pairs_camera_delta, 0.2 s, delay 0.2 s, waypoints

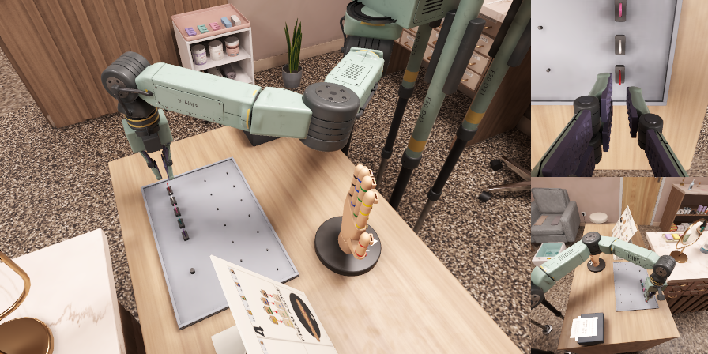R -240 -15 800, 3 67 74, -91 33 -26, 13. Base. Camera 658, -3 -67 -74

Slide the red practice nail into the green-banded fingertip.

position x=+1 y=+22 z=+22 rotation rx=+0.0 ry=-0.2 rz=+0.0 | base forward=+0 left=+0 turn_left=+0.0
